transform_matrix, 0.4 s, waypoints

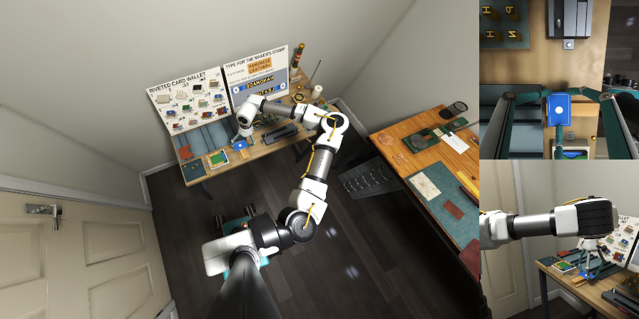R 544 -196 33, 0 -1 -100, -91 41 0, 67, tips 0 -23 199, 22 12 200, -63 37 199. Camera 107 -25 967, 34 -11 -93, -30 -95 0
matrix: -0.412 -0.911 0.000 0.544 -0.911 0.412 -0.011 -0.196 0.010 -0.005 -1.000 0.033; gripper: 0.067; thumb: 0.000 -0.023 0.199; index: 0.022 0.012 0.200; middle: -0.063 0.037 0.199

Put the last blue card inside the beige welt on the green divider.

matrix: -0.412 -0.911 -0.002 0.531 -0.911 0.412 -0.001 -0.153 0.002 0.001 -1.000 0.060; gripper: 0.052; thumb: 0.000 -0.021 0.199; index: 0.014 0.011 0.198; middle: -0.050 0.030 0.200
